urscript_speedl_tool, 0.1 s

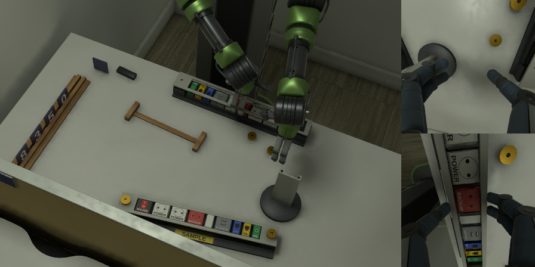R 189 1480 1082, 0 100 0, -41 0 -91, 53, tips 0 -35 145, 12 35 147, -12 35 146. L 293 1430 881, -3 99 -15, 41 15 90, 60, tips 0 39 145, 12 -38 147, -12 -38 147. Base. Camera 1543, 3 84 54, 100 -4 0

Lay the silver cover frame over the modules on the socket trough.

speedl(in_tool([-0.001, -0.001, 0.010, 0.00, 0.00, 0.00]), a=5) # right
rq_move(178) # right
set_thumb([0.000, 0.000, 0.000]) # right
set_index([0.000, 0.000, 0.000]) # right
set_middle([0.000, 0.000, 0.000]) # right
speedl(in_tool([0.000, 0.000, 0.000, 0.00, 0.00, 0.00]), a=5) # left
rq_move(133) # left
set_thumb([0.000, 0.000, 0.000]) # left
set_index([0.000, 0.000, 0.000]) # left
set_middle([0.000, 0.000, 0.000]) # left
set_base([0.000, 0.000, 0.00])
